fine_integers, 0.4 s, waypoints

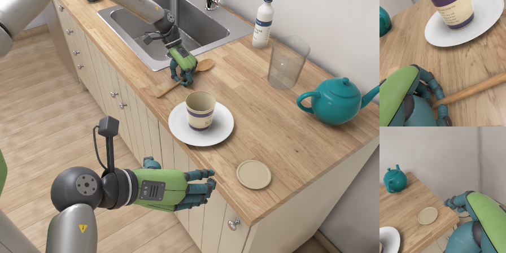R 496 29 1107, 26 72 -64, 94 -34 -1, 96, tips 15 -18 120, 21 108 123, 4 112 122, -13 113 118, -28 110 98. L 506 523 904, -10 -10 -99, -77 64 2, 0, tips 17 -36 105, 19 -56 106, 6 -43 64, -9 -41 57, -21 -41 52. Camera 498 -331 1630, 3 67 -74, 100 -4 0
49605,2882,110652,-20282,-14178,-9407,9600,1515,-1794,11978,2056,10838,12308,399,11248,12181,-1262,11269,11835,-2843,11005,9838,50570,52297,90425,12766,-27191,664,0,1689,-3585,10509,1948,-5559,10647,637,-4341,6361,-939,-4078,5725,-2146,-4088,5184

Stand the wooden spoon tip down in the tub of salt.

49598,2926,110655,-20279,-14183,-9408,9565,1489,-1751,12008,2117,11131,12091,350,11239,12152,-1251,11210,11814,-2847,11015,9836,50585,52417,90783,12714,-27194,748,0,1977,-5169,9575,2183,-3983,9696,636,-4442,6286,-1040,-4167,5634,-2130,-4137,5128
